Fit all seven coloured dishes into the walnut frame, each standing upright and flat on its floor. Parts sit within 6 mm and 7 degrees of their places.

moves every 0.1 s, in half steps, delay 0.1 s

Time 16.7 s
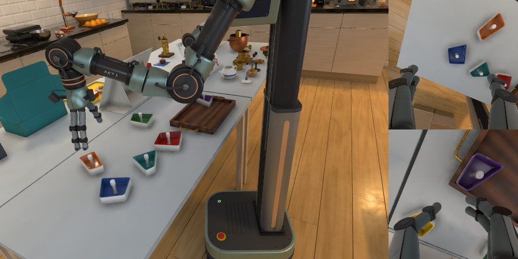C531 R483640611501600498513498401045t500468645i512531646m488531646e554547612 L411598421500600500504500600126t500575645i512426647m488426647e487564419

R407498577504530502500
R409498577504528502500
R420500570504526500500
R429504562502524500500
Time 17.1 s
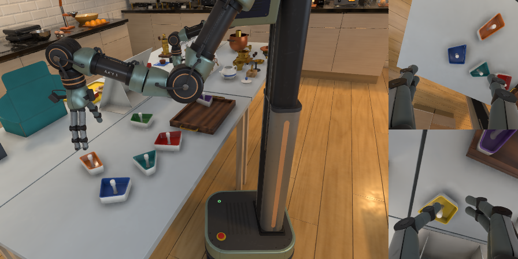C531 R464640627500600499492499400045t500468645i512531646m488531646e536555609 L411598421500600500504500600126t500575645i512426647m488426647e487564419

R450512542502516500500
R472518526504510500500
R489516511
R500508502
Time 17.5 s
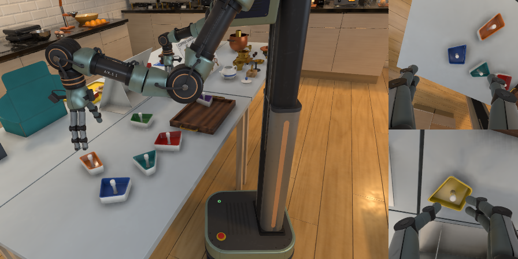C531 R452643637501600499479499402045t500468645i512531646m488531646e519557604 L411598421500600500504500600126t500575645i512426647m488426647e487565419

R502502498
R502500498
hold
hold
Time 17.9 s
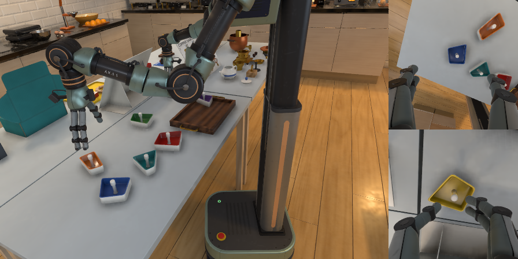C531 R451644637500600500479500402045t500468645i512531646m488531646e518558603 L412598421500600500504500600126t500575645i512426647m488426647e487565419

hold
hold
R504510498t500504500i500497500m500497500
R504524498t500512500i500489500m500489500
R502538498
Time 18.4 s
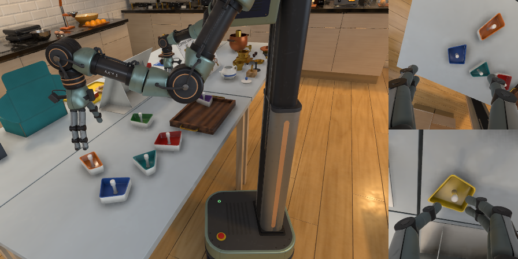C531 R452646638500600500479500402042t500470645i512530646m488530646e517558603 L412598421500600500504500600126t500575645i512426647m488426647e487564419

R502544498t500512500i500489500m500489500
R502536498t500510500i500489500m500489500
R502522498t500505500i500491500m500491500
R504510500t500504500i500496500m500496500
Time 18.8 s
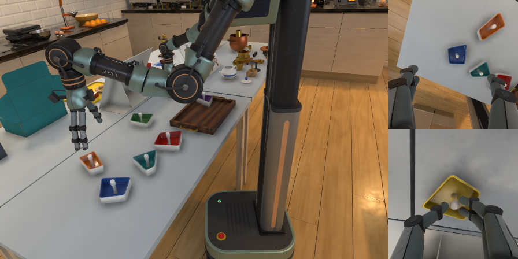C531 R452654637500600500479500402015t500484645i512517646m488516646e512559600 L411598421500600500504500600126t500575645i512426647m488426647e487564419

Rt500501500i500501500m500501500
R502498498t500507497i500496498m500496498
R502498498t500512495i500491497m500492497
Rt500516492i500488495m500488495
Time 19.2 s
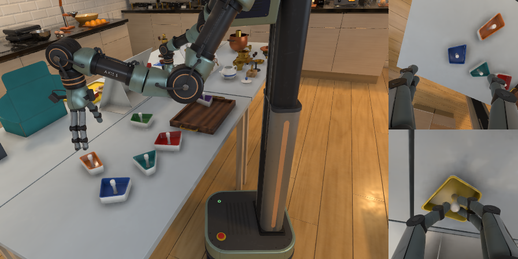C531 R452655638500600500479500402010t500487645i512514646m488514646e510559599 L412598421500600500504500600126t500575645i512426647m488426647e487565419

Ri500488496
Rt500515493m500489496
R502490498
R502482498
R502468500t500514494
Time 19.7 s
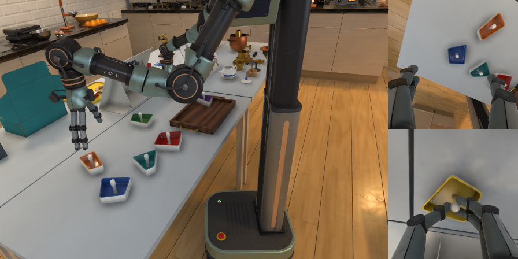C531 R452655637500600500479500402007t500489644i512513646m488512645e511559599 L411598421500600500504500600126t500575645i512426647m488426647e487565419

R502452500
R502434500t500512495i500489496m500491497
R502426496t500513494i500488495m500490496
R502426498t500514493m500489496
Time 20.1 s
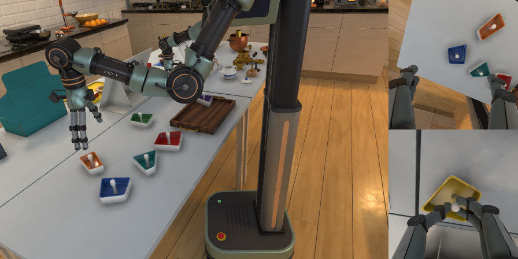C531 R452647638500600500479500402007t500489644i512513646m488512646e517558602 L411598421500600500504500600126t500575645i512426647m488426647e487565419

R502436498t500516492i500486494m500488495
R502454498
R502472498t500514493i500487495m500489496
hold
